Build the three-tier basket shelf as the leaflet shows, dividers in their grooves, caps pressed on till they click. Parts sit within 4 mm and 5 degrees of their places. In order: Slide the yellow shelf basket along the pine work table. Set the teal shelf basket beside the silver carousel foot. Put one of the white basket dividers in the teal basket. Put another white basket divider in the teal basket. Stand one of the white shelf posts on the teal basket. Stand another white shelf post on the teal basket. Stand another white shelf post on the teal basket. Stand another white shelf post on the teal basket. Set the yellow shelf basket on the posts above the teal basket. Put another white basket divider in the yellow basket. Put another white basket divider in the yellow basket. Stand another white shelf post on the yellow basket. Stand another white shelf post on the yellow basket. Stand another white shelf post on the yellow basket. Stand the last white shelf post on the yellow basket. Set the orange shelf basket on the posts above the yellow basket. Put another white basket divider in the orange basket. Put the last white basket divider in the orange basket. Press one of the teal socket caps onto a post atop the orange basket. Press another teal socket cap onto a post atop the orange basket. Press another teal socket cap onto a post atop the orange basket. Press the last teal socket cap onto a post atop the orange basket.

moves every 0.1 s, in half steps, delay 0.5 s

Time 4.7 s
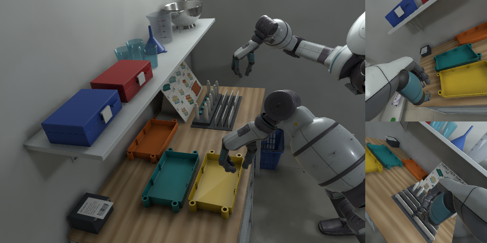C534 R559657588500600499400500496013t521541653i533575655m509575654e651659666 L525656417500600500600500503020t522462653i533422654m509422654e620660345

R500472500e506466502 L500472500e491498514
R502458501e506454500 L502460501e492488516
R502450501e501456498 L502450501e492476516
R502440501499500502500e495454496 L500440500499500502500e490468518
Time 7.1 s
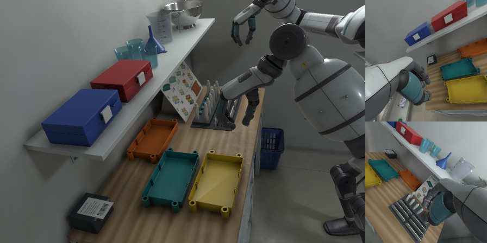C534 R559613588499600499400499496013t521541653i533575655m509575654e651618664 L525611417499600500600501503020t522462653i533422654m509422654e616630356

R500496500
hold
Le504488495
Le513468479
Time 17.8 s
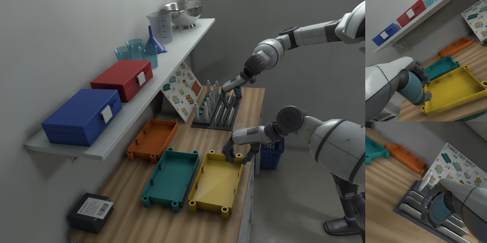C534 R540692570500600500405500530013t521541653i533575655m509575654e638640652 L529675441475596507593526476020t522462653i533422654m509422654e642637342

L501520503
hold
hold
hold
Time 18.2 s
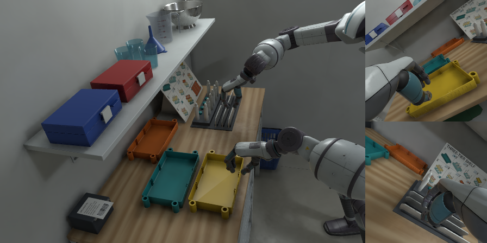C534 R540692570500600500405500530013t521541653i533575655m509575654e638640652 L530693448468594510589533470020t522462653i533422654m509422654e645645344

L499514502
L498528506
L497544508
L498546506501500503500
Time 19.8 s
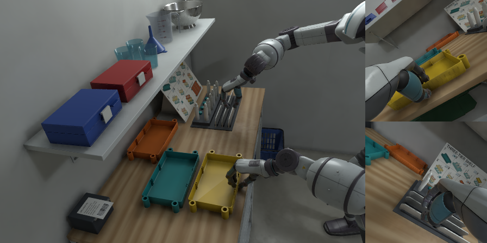C534 R540692570500600500405500530013t521541653i533575655m509575654e638640652 L530712450467594511589535470005t522455654i533429655m509430654e646655348

L502494501501500503500t502480493i498506497m499507496
L500486500502498507500i499507497m499508496
L503478499505496510500i499508497
L503474499506494513500t502484495
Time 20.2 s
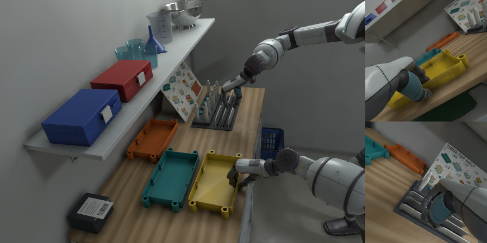C534 R540692570500600500405500530013t521541653i533575655m509575654e638640652 L530712450467594511589535470002t522455654i534433655m509432655e646654348

L503476499506496513500i498508497
L502480501505496510500
hold
L500494500
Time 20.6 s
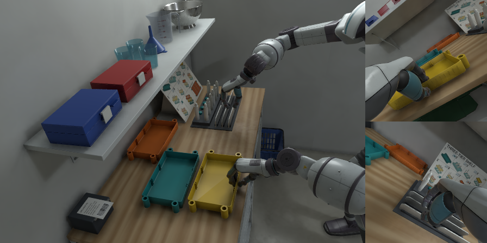C534 R540692570500600500405500530013t521541653i533575655m509575654e638640652 L530710450464592512588538471000t522451653i534432654m509432654e648655348

L500498500499500502500
hold
hold
L501496492501500503500
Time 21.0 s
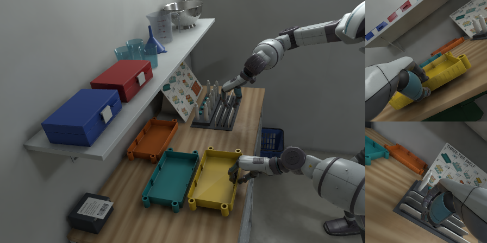C534 R540692570500600500405500530013t521541653i533575655m509575654e638640652 L530706450458590514586544475000t522451653i533432655m509432655e651657348

L500492483
L497488472
L495486466
L492484455
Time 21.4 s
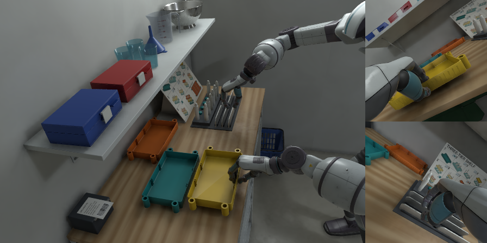C534 R540692570500600500405500530013t521541653i533575655m509575654e638640652 L530706450458590514586544475000t522452653i533432655m509432655e651657348

L491482446499500502500e515462475
L489480435e518456472
L487482428e520456473
L482484422501500503500e521458476
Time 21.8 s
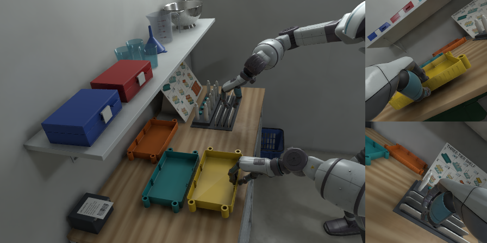C534 R540692570500600500405500530013t521541653i533575655m509575654e638640652 L529704445458589514586545475000t522452653i533432655m509432655e653655345

L479486419501500504500m499510495
L477490418
L476492422
L477492431499500502500
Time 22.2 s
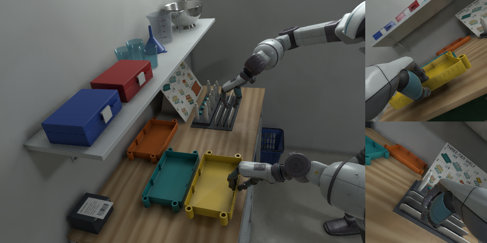C534 R540692570500600500405500530013t521541653i533575655m509575654e638640652 L527701433457589514586545475000t522452653i533432655m509432655e656646340

L479492438
L483492450
L487494458499500504500
L490502467
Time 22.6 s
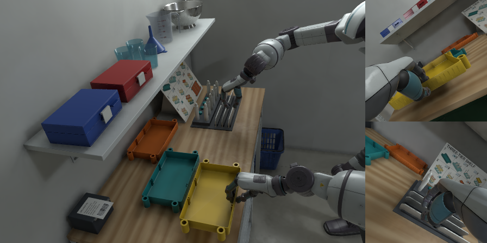C534 R540692570500600500405500530013t521541653i533575655m509575654e638640652 L522699417456589514585546475000t522452653i533432655m508432655e659639336

L493508477
L494512487
L498514495
hold
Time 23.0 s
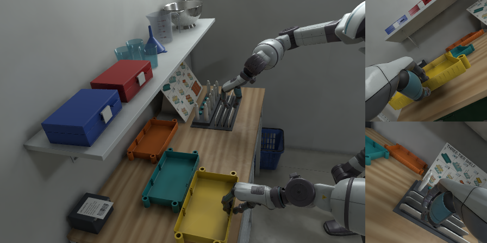C534 R540692570500600500405500530013t521541653i533575655m509575654e638640652 L518698406456589513585546475000t522452653i533432655m508432655e660635334

hold
hold
hold
L500510500501500498500
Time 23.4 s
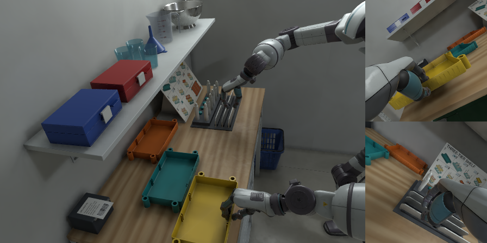C534 R540692570500600500405500530013t521541653i533575655m509575654e638640652 L517701403455588513585547474000t522452653i533432655m508432655e660635335

L500522500499500496500
L498528499
L498526499499498497500
L500524500
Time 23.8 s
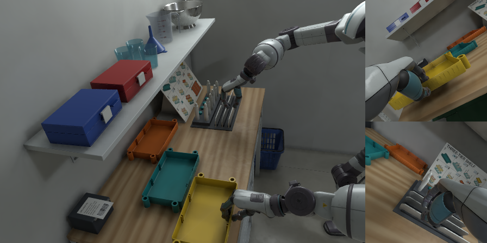C534 R540692570500600500405500530013t521541653i533575655m509575654e638640652 L517701403455588513585547474000t522452653i533432655m508432655e660636335

L502522501t501485495
L502520501
L500518500
L500510500
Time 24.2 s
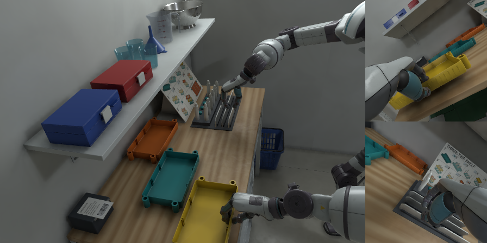C534 R540692570500600500405500530013t521541653i533575655m509575654e638640652 L517706403458590512586544474000t522452653i533432655m508432655e659637335

L500504500
hold
hold
Lt501492497i499504498m500505497
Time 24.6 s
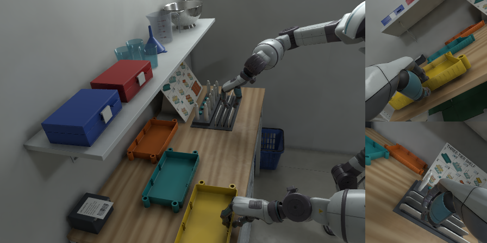C534 R540692570500600500405500530013t521541653i533575655m509575654e638640652 L517711403458590512586543475000t521452653i533432655m508432655e659640336

L500498500t500501500i500501500m500501500
L500496500i500499500m500499500
hold
Lt500500499i500499500m500499500
L500496500i500499500m500499500
L500488500t500504500i500495500m500495500
L500476500t500509500i500492500m500492499e496474492
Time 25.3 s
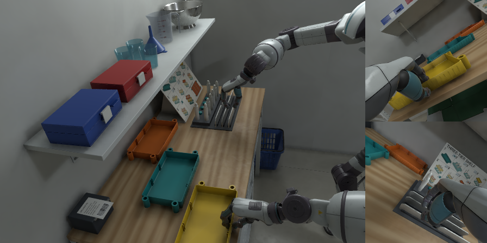C534 R540692570500600500405500530013t521541653i533575655m509575654e638640652 L517711403458590512586544475002t521454653i534431655m509431655e659640337

L500460500e495464490
L497448501t500505500e495462490
L493444514499502496500t500501500i500498500e485466495
L481446530497502490500
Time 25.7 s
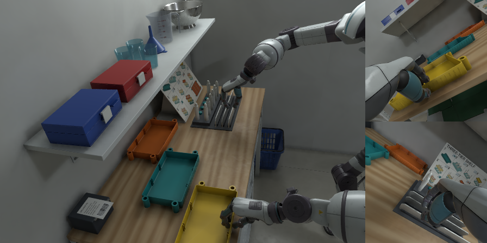C534 R540692570500600500405500530013t521541653i533575655m509575654e638640652 L517710403458590512586544475006t521455653i533429655m509429655e659640336

L465458553497500484500
L451472576494500479500
L441486592493500477500
L435492596491500476500
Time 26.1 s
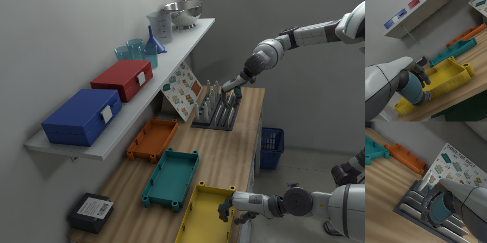C534 R540692570500600500405500530013t521541653i533575655m509575654e638640652 L517701404458590512586543474020t521463653i534422655m509422654e658633335

L437498599493500477500e382504567
L435498598493500477500
L435500596493500477500
L437502599493500477500
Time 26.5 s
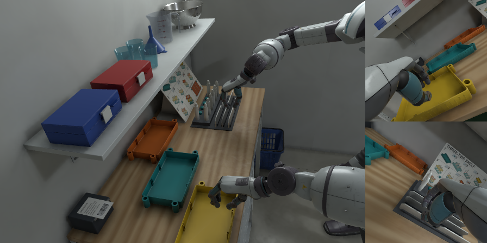C534 R540692570500600500405500530013t521541653i533575655m509575654e638640652 L509695417470595509591531473020t521462653i533422655m509422654e642631340

L438500595493500477500
L439498591493500478500e400488601
L447500579494500481500e416486592
L457502564494500485500
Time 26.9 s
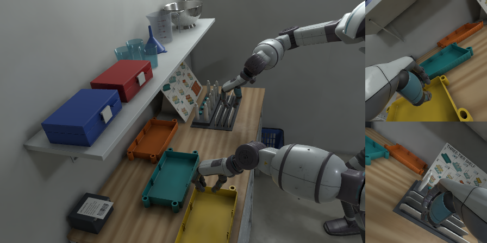C534 R540692570500600500405500530013t521541653i533575655m509575654e638640652 L497695437486599504595514472020t521462653i533422655m509422654e619632355

L474514538496500492500
L487516519497500497500
L497514503
hold
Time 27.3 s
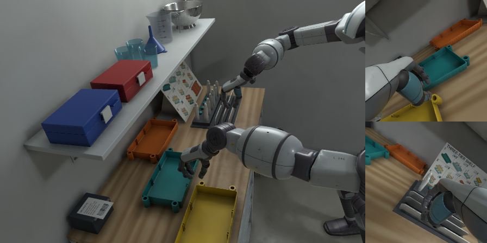C534 R540692570500600500405500530013t521541653i533575655m509575654e638640652 L486695455502600500596498471020t521462653i533422655m509422654e600631375

hold
hold
L499514504
L500526506
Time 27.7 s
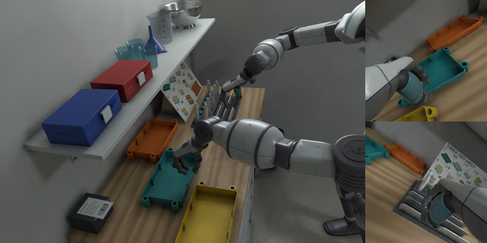C534 R540692570500600500405500530013t521541653i533575655m509575654e638640652 L483698460507600498595492471020t521462653i533422655m509422654e594632383

L502538507
L500540506
L500540506
L499536504t500499500i500502500m500501500
